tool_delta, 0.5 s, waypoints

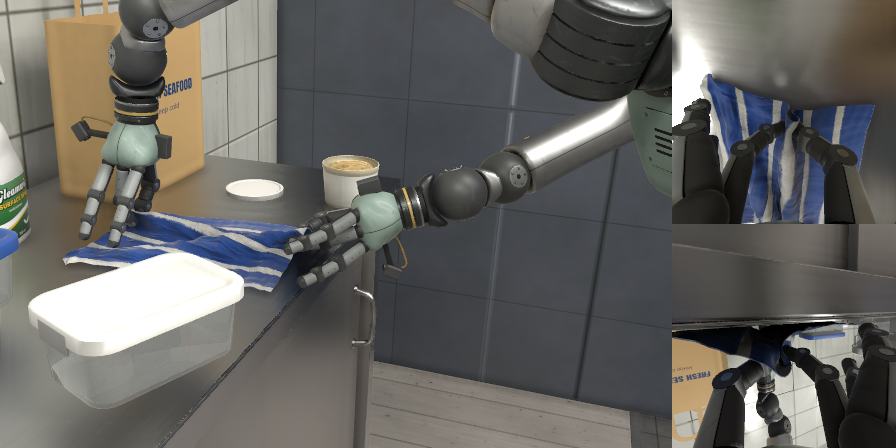R -41 387 980, -95 30 -6, 7 2 -100, 0, tips 0 -14 145, 23 87 140, 0 3 146, -23 78 145. L -284 382 1038, -9 100 2, 30 1 95, 0, tips 0 15 145, 23 -86 142, 0 -2 147, -23 -86 142. Camera 423, 1 35 94, 100 -3 0

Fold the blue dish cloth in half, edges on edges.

R460477444504517486500t500517492i500489505m500478487r500497501 L466503447502497480501t500468482i500505503m500542465r500505503
